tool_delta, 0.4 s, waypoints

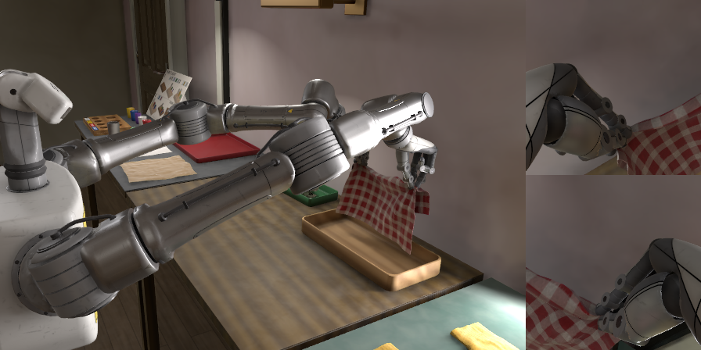R 371 402 1079, 15 99 8, 85 -17 49, 0, tips 17 41 135, 26 51 135, 7 51 135, -11 47 60. L 273 402 1251, 15 98 8, -86 17 -48, 0, tips 18 -50 134, 28 -54 136, 4 -46 133, -11 -47 60. Base. Camera 626, 0 34 94, 100 -1 0

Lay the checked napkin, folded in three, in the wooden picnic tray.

R499512522500500500500t503523491i496491496m498490494r500500500 L498489522500500499500t502480491i494513495m502505497r500500500 B500500500
